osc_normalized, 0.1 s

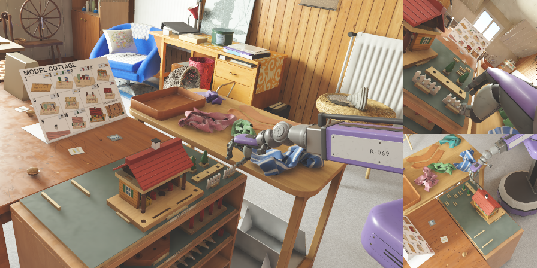R 672 189 85, 25 11 -96, 87 40 28, 27, tips 15 27 122, 24 68 123, 7 69 123, -9 31 78, -18 32 70. Base. Camera -225 813 692, 80 -42 -43, -42 -90 10

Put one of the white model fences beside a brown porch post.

[0.002, 0.002, -0.025, 0.000, 0.000, 0.000, 0.43, 0.000, 0.000, 0.000, 0.000, 0.000, 0.000, 0.000, 0.000, 0.000, 0.000, 0.000, 0.000, 0.000, 0.000, 0.000, 0.000, 0.000, 0.000]
